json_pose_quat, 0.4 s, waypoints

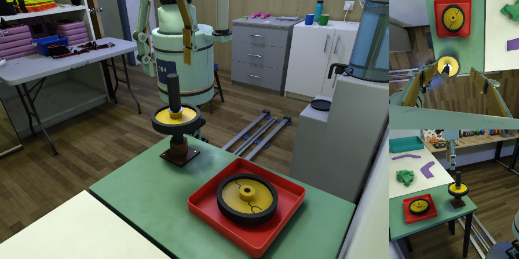R 501 393 347, 0 -1 -100, 97 -24 0, 109. Camera 979 869 553, -65 -55 -53, -62 78 -5
{"arm": {"position": [0.501, 0.393, 0.347], "rotation": [0.002, 0.788, 0.615, -0.004], "gripper": 0.109}}

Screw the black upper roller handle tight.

{"arm": {"position": [0.510, 0.399, 0.349], "rotation": [0.002, 0.788, 0.615, 0.000]}}
